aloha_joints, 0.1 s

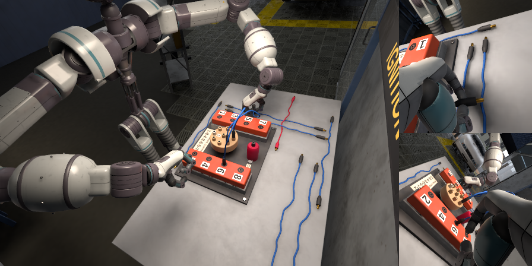R joints 42 86 -51 121 126 -37 -90, 498 -302 191, 40 22 -89, -3 97 23, 6, tips 24 39 133, 26 77 135, 8 54 93. L joints 98 51 -120 98 109 -69 -111, 550 294 32, 19 15 -97, 84 48 24, 0, tips 23 -45 132, 27 -73 135, 9 -54 81. Torso joints 563. Base. Camera 800 -596 807, -43 57 -70, 87 48 -14
[1.712, 0.882, -2.095, 1.710, 1.908, -1.198, -1.940, 0.00, 0.023, -0.045, 0.132, 0.027, -0.073, 0.135, 0.009, -0.054, 0.081, 0.738, 1.498, -0.897, 2.119, 2.190, -0.646, -1.574, 0.05, 0.024, 0.039, 0.133, 0.026, 0.077, 0.135, 0.008, 0.054, 0.093, 0.563, 0.000, 0.000, 0.000]

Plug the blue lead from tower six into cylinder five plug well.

[1.755, 0.959, -2.090, 1.827, 1.916, -1.138, -1.860, 0.00, 0.029, -0.072, 0.115, 0.034, -0.045, 0.116, 0.009, -0.055, 0.079, 0.739, 1.500, -0.896, 2.122, 2.191, -0.645, -1.573, 0.05, 0.024, 0.039, 0.133, 0.027, 0.077, 0.135, 0.008, 0.054, 0.093, 0.562, 0.000, 0.000, 0.000]
